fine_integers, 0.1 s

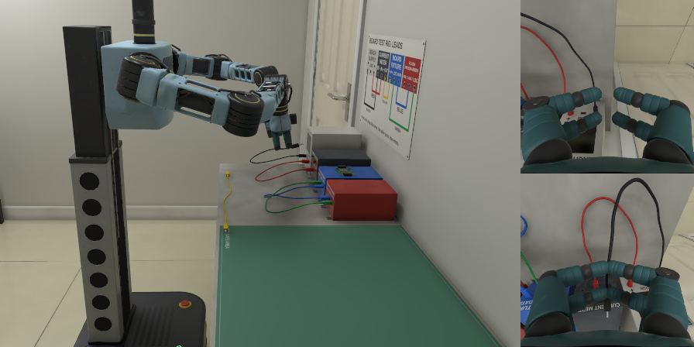R 476 18 100, 15 14 -98, 0 99 14, 0, tips 19 -4 109, 19 6 109, -19 5 108, -19 -6 108. L 469 184 102, 18 -2 -98, 1 100 -2, 12, tips 19 15 109, 19 -14 109, -19 -14 109, -19 14 109. Base. Camera 291 -1386 509, 8 94 -33, 100 -7 3
47633,1774,10030,81,29843,2060,0,1857,-449,10901,1857,591,10945,-1857,531,10811,-1857,-616,10812,46924,18388,10194,97,29556,-239,1230,1857,1452,10906,1857,-1398,10904,-1857,-1432,10890,-1857,1414,10889,0,0,0

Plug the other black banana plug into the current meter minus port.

48450,3012,5870,31,30520,556,0,1857,844,9708,1857,-1400,8948,-1857,-1169,9112,-1857,1080,9113,44523,19786,11269,91,28169,-399,1260,1857,1463,10909,1857,-1334,10894,-1857,-1536,10899,-1857,1405,10897,-3,-3,1
